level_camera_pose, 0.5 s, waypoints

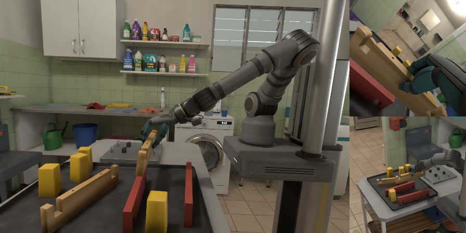R -67 175 571, -32 95 -1, -95 -32 -2, 14, tips 12 30 105, 19 57 108, 3 56 109. Base. Camera 325, 1 15 99, 100 -4 0
R483544393468595499405468498014t500500500i500500500m500500500 B500500500

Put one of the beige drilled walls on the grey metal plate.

R449540431455590499410455499001t500510497i500497499m500494498
